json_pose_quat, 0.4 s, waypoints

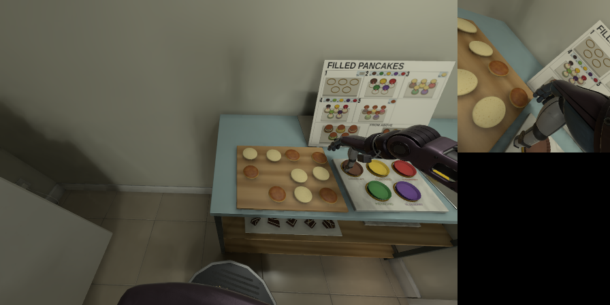R 549 -234 63, 0 0 -100, 90 44 0, 73, tips 13 -4 104, 18 84 105, 3 80 105, -11 82 102, -23 82 89. Base. Camera 124 18 506, 61 18 -77, 28 -96 0
{"arm": {"position": [0.549, -0.234, 0.063], "rotation": [0.000, 0.529, 0.848, 0.002], "gripper": 0.073, "thumb": [0.013, -0.004, 0.104], "index": [0.018, 0.084, 0.105], "middle": [0.003, 0.080, 0.105], "ring": [-0.011, 0.082, 0.102], "little": [-0.023, 0.082, 0.089]}, "base": [0.000, 0.000, 0.000]}

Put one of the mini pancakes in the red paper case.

{"arm": {"gripper": 0.060, "thumb": [0.013, -0.011, 0.103], "index": [0.013, 0.090, 0.104], "middle": [0.005, 0.037, 0.063], "ring": [-0.009, 0.033, 0.056], "little": [-0.018, 0.032, 0.052]}}
